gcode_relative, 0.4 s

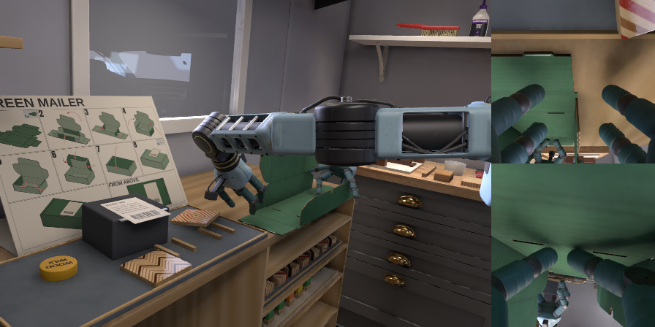R 510 -94 914, 11 81 -58, -99 1 -16, 7, tips 19 -20 131, 19 3 128, -19 91 116, -19 -94 114. L 580 219 931, 0 -61 -79, 100 0 1, 45, tips 19 31 131, 19 -31 131, -19 -31 131, -19 31 131. Base. Camera 74 956 1226, 56 -80 -22, -81 -59 8

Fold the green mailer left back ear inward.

T1 G91 G1 X0.0 Y0.0 Z0.0 A0.0 B0.0 C0.0 S7.7
T2 G91 G1 X-3.8 Y-24.2 Z-8.6 A0.0 B0.0 C0.0 S44.9
